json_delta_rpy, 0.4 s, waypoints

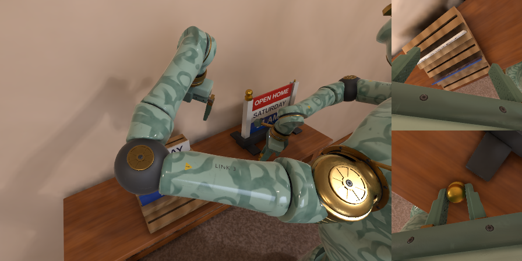R 447 71 28, 19 24 -95, 76 -65 -1, 27. L 515 343 304, 33 8 -94, -63 -73 -28, 110. Base. Camera 1 511 638, 74 -27 -61, -40 -91 -8

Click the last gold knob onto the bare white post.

{"right": {"position": {"x": 0.9, "y": -1.8, "z": 17.7}, "rotation": {"roll": 0.0, "pitch": 0.1, "yaw": -0.3}, "grip": 0.00}, "left": {"position": {"x": 0.1, "y": 0.1, "z": -0.2}}, "base": {"forward": -0.1, "left": 0.2, "turn_left": 0.0}}
